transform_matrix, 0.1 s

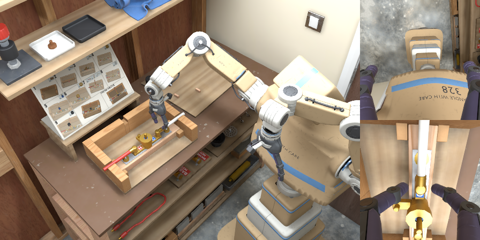R 348 -527 132, 0 0 -100, -13 99 0, 34, tips 0 -26 146, 0 25 146. L 280 44 396, 0 0 -100, 0 -100 0, 126, tips 0 75 146, 0 -74 147. Base. Camera 915 524 1446, -37 -57 -74, -81 58 -4
right matrix: -0.992 -0.127 -0.004 0.348 -0.127 0.992 0.000 -0.527 0.004 0.000 -1.000 0.132; gripper: 0.034; thumb: 0.000 -0.026 0.146; index: 0.000 0.025 0.146
left matrix: 1.000 0.000 -0.003 0.280 0.000 -1.000 0.002 0.044 -0.003 -0.002 -1.000 0.396; gripper: 0.126; thumb: 0.000 0.075 0.146; index: 0.000 -0.074 0.147
base: 0.000 0.000 0.000

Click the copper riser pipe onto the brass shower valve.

right matrix: -0.992 -0.128 -0.005 0.349 -0.128 0.992 0.000 -0.525 0.005 0.001 -1.000 0.132; index: 0.000 0.024 0.146
left matrix: 1.000 0.000 -0.002 0.281 0.000 -1.000 0.002 0.045 -0.002 -0.002 -1.000 0.395
base: -0.002 -0.002 0.000
